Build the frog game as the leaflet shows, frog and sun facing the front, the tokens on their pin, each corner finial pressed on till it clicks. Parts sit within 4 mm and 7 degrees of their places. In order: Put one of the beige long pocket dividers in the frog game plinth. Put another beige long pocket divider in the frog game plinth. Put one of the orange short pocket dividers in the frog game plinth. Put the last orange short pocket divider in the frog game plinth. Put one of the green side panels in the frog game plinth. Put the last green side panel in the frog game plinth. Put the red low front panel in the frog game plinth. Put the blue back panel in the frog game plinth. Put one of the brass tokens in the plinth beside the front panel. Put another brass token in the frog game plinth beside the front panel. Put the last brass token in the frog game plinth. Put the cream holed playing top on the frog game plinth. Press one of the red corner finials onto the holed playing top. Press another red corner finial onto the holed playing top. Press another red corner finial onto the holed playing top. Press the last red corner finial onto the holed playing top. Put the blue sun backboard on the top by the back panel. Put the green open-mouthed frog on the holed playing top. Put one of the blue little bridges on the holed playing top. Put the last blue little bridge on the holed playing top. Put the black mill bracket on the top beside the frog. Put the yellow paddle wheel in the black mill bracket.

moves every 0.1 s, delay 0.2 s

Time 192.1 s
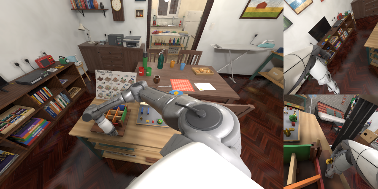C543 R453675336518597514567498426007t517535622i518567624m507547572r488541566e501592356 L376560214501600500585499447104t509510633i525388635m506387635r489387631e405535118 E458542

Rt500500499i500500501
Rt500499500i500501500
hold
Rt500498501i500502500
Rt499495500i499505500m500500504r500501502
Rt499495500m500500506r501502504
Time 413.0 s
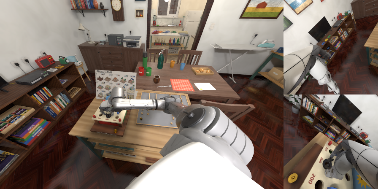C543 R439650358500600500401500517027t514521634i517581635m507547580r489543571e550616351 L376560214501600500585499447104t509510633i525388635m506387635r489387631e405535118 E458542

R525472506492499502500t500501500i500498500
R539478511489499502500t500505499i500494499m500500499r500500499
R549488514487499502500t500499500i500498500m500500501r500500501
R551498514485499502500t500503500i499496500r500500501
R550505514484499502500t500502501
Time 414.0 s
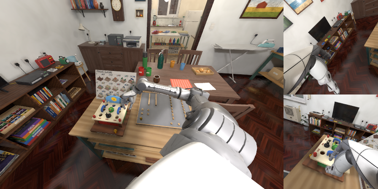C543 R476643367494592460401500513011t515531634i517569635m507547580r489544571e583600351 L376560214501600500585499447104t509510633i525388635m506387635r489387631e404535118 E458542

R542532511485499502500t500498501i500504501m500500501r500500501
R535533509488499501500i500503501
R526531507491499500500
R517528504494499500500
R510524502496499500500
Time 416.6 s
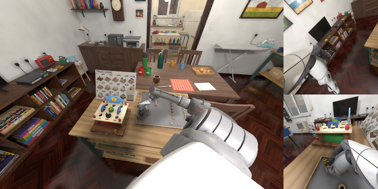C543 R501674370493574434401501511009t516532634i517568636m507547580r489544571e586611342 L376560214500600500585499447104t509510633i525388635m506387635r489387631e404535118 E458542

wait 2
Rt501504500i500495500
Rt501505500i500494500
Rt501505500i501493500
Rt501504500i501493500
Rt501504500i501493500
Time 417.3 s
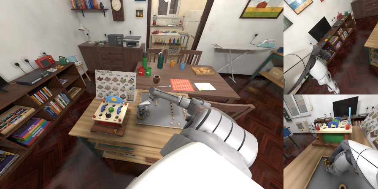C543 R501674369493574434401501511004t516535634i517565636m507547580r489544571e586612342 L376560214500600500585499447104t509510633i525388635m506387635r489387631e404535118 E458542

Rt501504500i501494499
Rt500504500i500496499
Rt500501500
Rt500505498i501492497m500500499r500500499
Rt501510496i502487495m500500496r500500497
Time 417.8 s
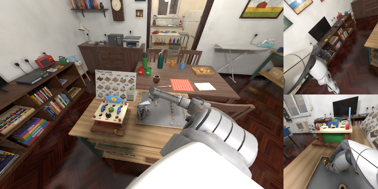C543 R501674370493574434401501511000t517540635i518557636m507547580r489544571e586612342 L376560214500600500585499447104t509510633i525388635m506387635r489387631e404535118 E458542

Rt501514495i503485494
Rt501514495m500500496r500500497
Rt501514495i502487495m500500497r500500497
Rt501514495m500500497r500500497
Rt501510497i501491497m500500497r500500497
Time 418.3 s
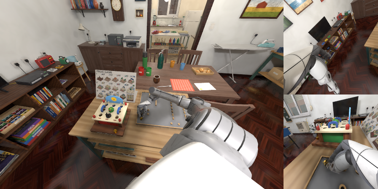C543 R501674370493574434401501512000t517541634i519555635m507547576r489544568e586612342 L376560214500600500585499447104t509510633i525388635m506387635r489387631e404535118 E458542

Rt501510497m500500497r500501497
Rt501510497m500500497r500501497
Rr499498501
Rr499499501
Rr500499502
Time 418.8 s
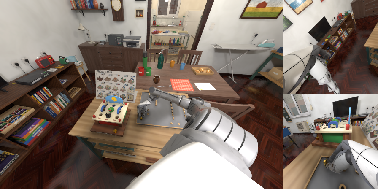C543 R501674370493574434401501511000t517541634i519555636m507547571r489544563e586612342 L376560214500600500585499447104t509510633i525388635m506387635r489387631e404535118 E458542

Rr500499502
Rr500499501
Rr500499501
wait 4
R500496499
R500492499
R501486499
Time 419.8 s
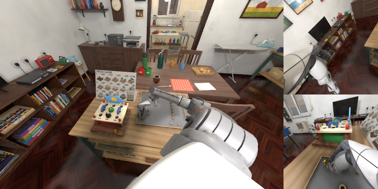C543 R501674369493574434401501511000t517541634i519555636m507547570r489542566e586612342 L376560214500600500585499447104t509510633i525388635m506387635r489387631e404535118 E458542

R501483499
R501485499
R501490499
hold
hold
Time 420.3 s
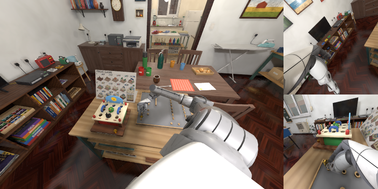C543 R501667369493575434401501511000t517541634i519555636m507547570r489542566e588609343 L376560214500600500585499447104t509510633i525388635m506387635r489387631e404535118 E458542

R500499500
hold
R500498499
R499490499501499500500
R497480498502497499500
R492473497506491498500
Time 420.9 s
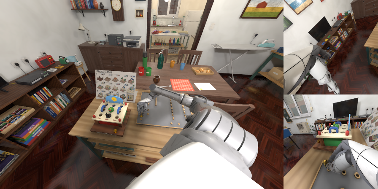C543 R500666369493574434401501511000t517541634i519555636m507547570r489542566e589608343 L376560214500600500585499447104t509510633i525388635m506387635r489387631e404535118 E458542

R486470496510485497500
R481470494513482496500
R478472493515480497500
R476476492515480498500
R476479492515480499500
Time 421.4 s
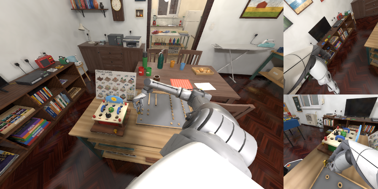C543 R494652368511585448401506488000t517541634i519555636m507547570r489542566e586601349 L376560214500600500585499447104t509510633i525388635m506387635r489387631e404535118 E458542

R477482491515479500500
R477484491516479501500
R478486492516480502500
R478487491515480504500
R478489491514479505500
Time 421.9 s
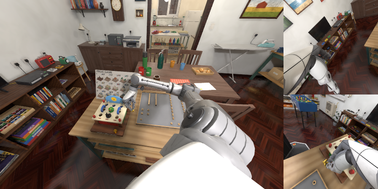C543 R483644365525595479411514457000t517541634i519555636m507547570r489542566e573597358 L376560214500600500585499447104t509510633i525388635m506387635r489387631e404535118 E458542

R479490492514479505500
R479491492514480506500
R478491491514480508500
R479492491513479509500
R479494492513479510500
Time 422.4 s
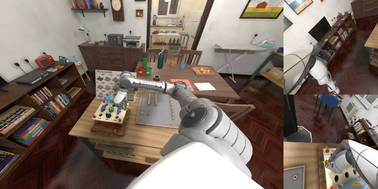C543 R469638362515597518434523429000t517541634i519555636m507547570r489542566e562596362 L376560214500600500585499447104t509510633i525388635m506387635r489387631e405535118 E458542

R478495493512480510500
R477495493511480511500
R477497493509481511500
R478499493508483511500
R480500494507485510500
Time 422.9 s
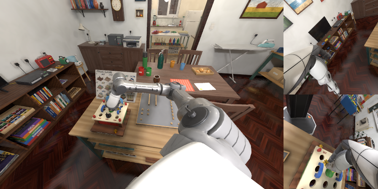C543 R455635359485591540460531414000t517541634i519555636m507547570r489542566e555597362 L376560214500600500585499447104t509510633i525388635m506387635r489387631e405535118 E458542

R481501495506486509500
R482502496505488508500
R484504496504491507500
R487507496502494505500
R490508497501496503500
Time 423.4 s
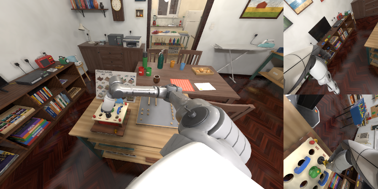C543 R442635356460581542478536409000t517541634i519555636m507547570r489542566e550601361 L376560214500600500585499447104t509510633i525388635m506387635r489387631e405535118 E458542

R494507498
R498506499
hold
hold
hold
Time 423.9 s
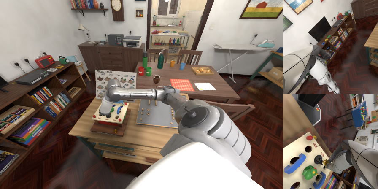C543 R438639355455579541481537409000t517541634i519555636m507547570r489542566e547604360 L376560214501600500585499447104t509510633i525388635m506387635r489387631e405535118 E458542

R501500500
hold
R501502500
R502504500
R502504500501499500500
hold
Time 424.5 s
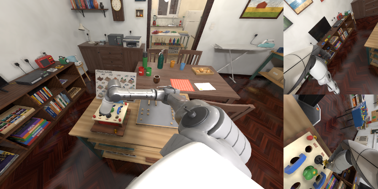C543 R438640355455579541481537409000t517541634i519555636m507547570r489542566e547604360 L376560214501600500585499447104t509510633i525388635m506387635r489387631e405535118 E458542

R501500500500500500500
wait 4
R502499499
hold
R502500500
hold
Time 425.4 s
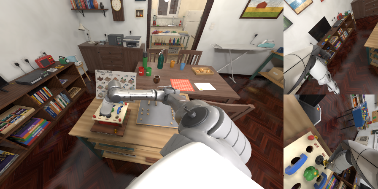C543 R438641355455579541481537409000t517541634i519555636m507547570r489542566e548605359 L376560214501600500585499447104t509510633i525388635m506387635r489387631e405535118 E458542

hold
hold
R501501500
R501502500501500500500
R501503500
R501503499
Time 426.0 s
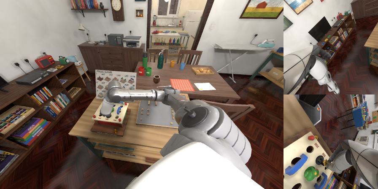C543 R438642355455579541481537409000t517541634i519555636m507547570r489542566e548605359 L376560214501600500585499447104t509510633i525388635m506387635r489387631e405535118 E458542

hold
R500499500
R499499500
R499500500500500501500
R502500500501500505500
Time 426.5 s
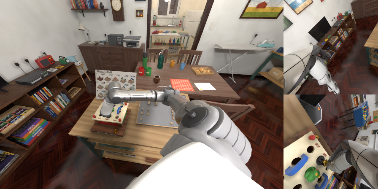C543 R438643355455579542481538409000t517541634i519555636m507547570r489542566e547605359 L376560214501600500585499447104t509510633i525388635m506387635r489387631e405535118 E458542

R504501499502500509500
R505501499502500511500
R506502500502500512500
R506503499502500512500
R504503499502500511500
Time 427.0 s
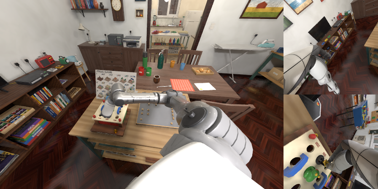C543 R438643355447573543477537410000t517541634i519555636m507547570r489542566e553608356 L376560214501600500585499447104t509510633i525388635m506387635r489387631e405535118 E458542

R503502499502500507500
R502502500
R502503500
R502504499
R501503499
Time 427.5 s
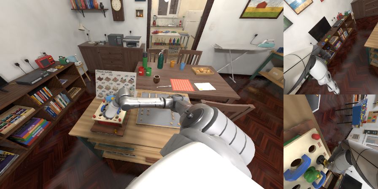C543 R439644355437563545472536411000t517541634i519555636m507547570r489542566e561613352 L376560214501600500585499447104t509510633i525388635m506387635r489387631e404535118 E458542

R501503500
R501503500
R501503500
hold
R502501499
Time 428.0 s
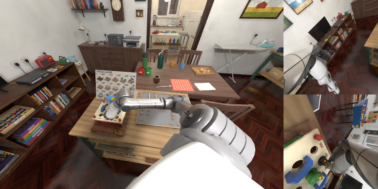C543 R439647355437563545472536411000t517541634i519555636m507547570r489542566e561614351 L376560214501600500585499447104t509510633i525388635m506387635r489387631e405535118 E458542

hold
hold
R501499500
hold
hold
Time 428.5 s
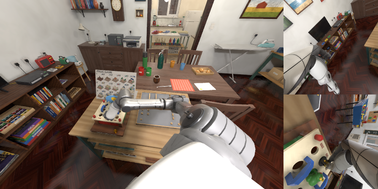C543 R439647355437563545472536411000t517541634i519555636m507547570r489542566e562614351 L376560214501600500585499447104t509510633i525388635m506387635r489387631e405535118 E458542

Rt502508498i501493498r500499501
Rt500503499i500498499r500499500
Rt500499500i500501500r500501500
Rr500501499
Rt500500499i500503501
hold
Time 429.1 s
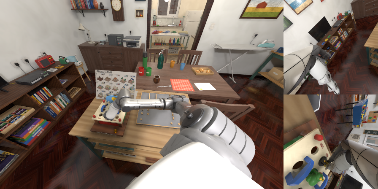C543 R439647355437563545472536411000t517539635i519554635m507547570r489541566e561614351 L376560214501600500585499447104t509510633i525388635m506387635r489387631e405535118 E458542

Rt500498499i499506500
Rt499494500i498512499m500500503r500500502
Ri498514500m500500506r500501504
Ri499508499m500500507
Rt500500501m500500502r500501503
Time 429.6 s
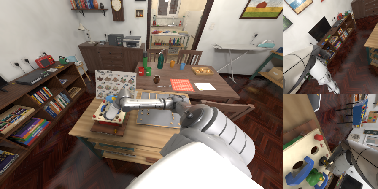C543 R439647355437563545472536411001t516536634i518559637m507547571r489542566e561614351 L376560214501600500585499447104t509510633i525388635m506387635r489387631e405535118 E458542

Rt500502500m500500502
Rm500500502
hold
Rm500500502
Rm500500502
hold
R501498500t499498500i499501500
R501491500t499494500i499505500
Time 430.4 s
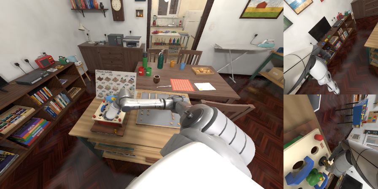C543 R439647355437563545472536411006t516535634i517567636m507547580r489543571e561614351 L376560214501600500585499447104t509510633i525388635m506387635r489387631e405535118 E458542

R501482499t498491500i499508500
R502472497t498490500i499511500
R502464493t498489500i500511500e496488509
R502460485i500508500e494489508
R502459479t499495500e491490509
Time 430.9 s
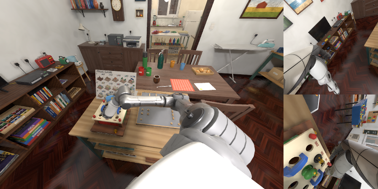C543 R440638354437563545472536411021t514525634i516577636m507547580r489543571e561611353 L376560214501600500585499447104t509510633i525388635m506387635r489387631e405535118 E458542

R500465475
R497473475
R495482477
R494490481
R495497488
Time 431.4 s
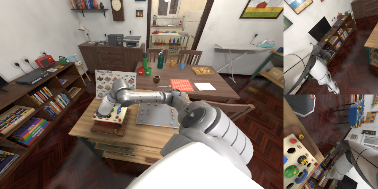C543 R439620343437563546472536411031t513518634i516583636m507547580r489543571e556607357 L376560214500600500585499447104t509510633i525388635m506387635r489387631e404535118 E458542

R497503493
hold
hold
hold
hold
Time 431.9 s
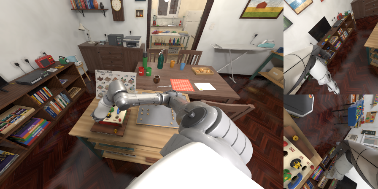C543 R437620338437563545472536411031t513518634i516583636m507547580r489543571e551608357 L376560214501600500585499447104t509510633i525388635m506387635r489387631e405535118 E458542

hold
hold
hold
hold
hold
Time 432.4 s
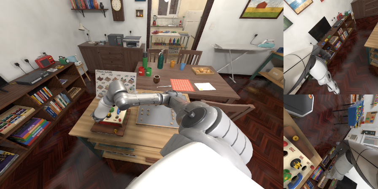C543 R437620338437563545472536411031t513518634i516583636m507547580r489543571e551608357 L376560214501600500585499447104t509510633i525388635m506387635r489387631e405535118 E458542

hold
hold
hold
hold
hold
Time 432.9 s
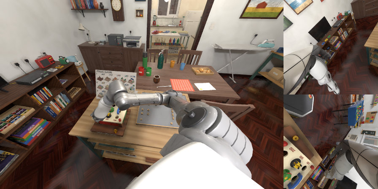C543 R437620338437563545472536411031t513518634i516583636m507547580r489543571e551608357 L376560214501600500585499447104t509510633i525388635m506387635r489387631e405535118 E458542

done
